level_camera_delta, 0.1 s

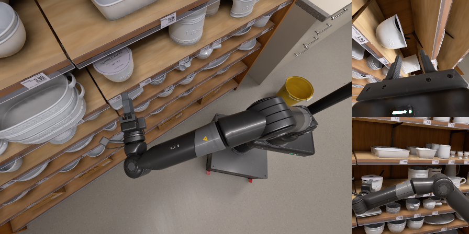R -165 498 263, -23 -14 96, 4 -99 -13, 51. Camera 624, 0 93 37, 100 0 0

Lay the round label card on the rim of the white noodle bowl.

R503499495500501500500
